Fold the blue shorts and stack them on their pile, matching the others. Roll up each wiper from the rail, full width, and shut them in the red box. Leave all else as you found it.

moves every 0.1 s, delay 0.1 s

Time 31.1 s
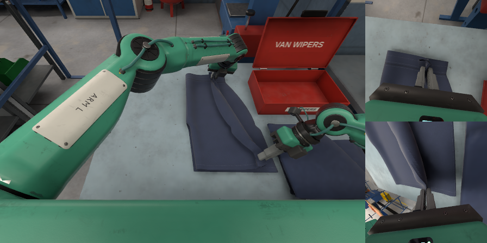C555 R566636307445583490583555499004e662565250 L540638410485591540599517499008e478561331 E500555

R500511499 L499506499
hold
R499499499
R499499499500500501500
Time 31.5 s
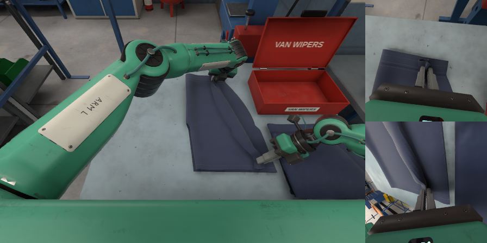C555 R567640307443582492582557499004e662566250 L540641410485590541598517498008e479562331 E500555

hold
R499499499500500500500
hold
hold
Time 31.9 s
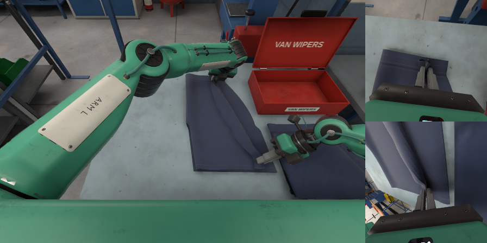C555 R567640307443582492582557499004e662566250 L540641410485590541598517498008e479562331 E500555

hold
hold
R498499499
R497499499
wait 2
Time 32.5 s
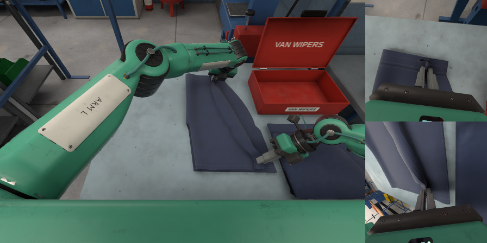C555 R567640307443582492582557499004e662566250 L540641410485590541598517498008e479562331 E500555

hold
R501497499500500500522 L500497498500500500536
R504494499 L500493497
R506490499 L501489495
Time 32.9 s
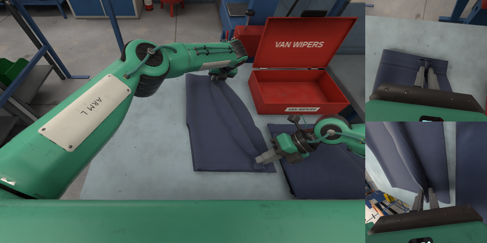C555 R568639307443582492582557499026e662565249 L540640410485590541598517498032e479562331 E500555

R507487500 L500487494
R507485500 L499486493
R506484501 L498486494
R505484502 L499486493
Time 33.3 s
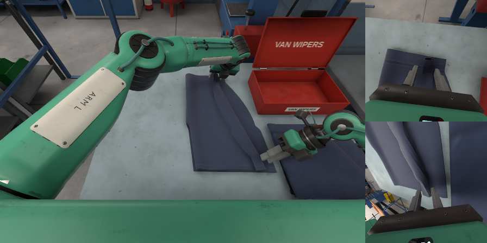C555 R571633307443582492582557499026e663561246 L541634408485590542598517498044e476557332 E500555

R504484504 L500486492
R504483505 L499485492
R502483505 L498487492
R501485504 L498489493
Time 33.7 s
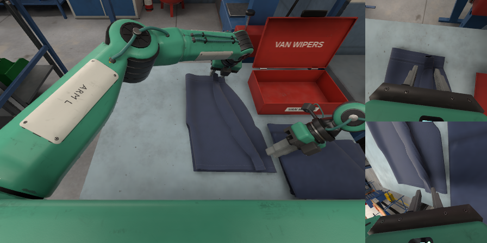C555 R573626309443582492582557499026e663560245 L541629405485590542598517498044e474552333 E500555

R499489503 L499492494
R499494501 L499495497
hold
L499498499
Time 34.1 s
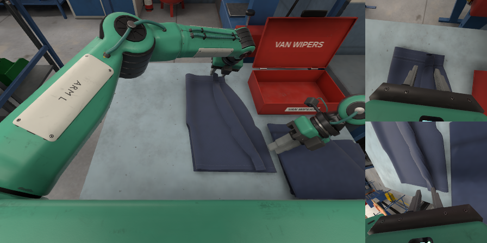C555 R573624310443582492582557499026e663560245 L541627404485590541598517498044e473550333 E500555

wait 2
L499499499
hold
R498499500 L497499499 B500499500
R496499500 L496499499 B500497500
R494499500 L494499500 B500495500
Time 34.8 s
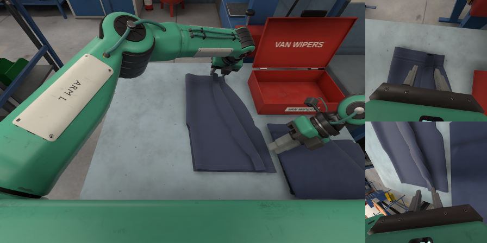C555 R572624310443582492582557499026e663560245 L540627404485590541598517498044e472550334 E500555

R494499499 L494499499 B499494500
R492499499 L492498499 B499493500
R490499499 L490498499 B499492500
R489499500 L489499500 B499490500
